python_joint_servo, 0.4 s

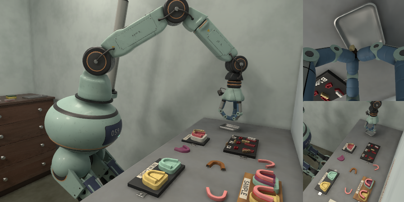R joints -20 41 82 -5 47 13, 520 205 780, 0 1 -100, 98 18 0, 2, tips 0 -7 133, 12 8 132, -5 1 133. Torso joints 186. Base. Camera 464 -772 1008, -32 93 -16, 95 33 2
arm.servo_j([-0.356, 0.713, 1.429, -0.080, 0.823, 0.227])
arm.gripper.move(0.002)
arm.move_thumb(0.000, -0.007, 0.133)
arm.move_index(0.012, 0.008, 0.132)
arm.move_middle(-0.005, 0.001, 0.133)
torso.move(0.186)
base.move(0.000, 0.000, 0.000)

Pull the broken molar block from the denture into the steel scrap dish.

arm.servo_j([-0.376, 0.784, 1.362, -0.092, 0.814, 0.247])
arm.gripper.move(0.006)
arm.move_thumb(0.000, 0.009, 0.119)
arm.move_index(-0.007, -0.004, 0.114)
arm.move_middle(0.015, -0.009, 0.113)
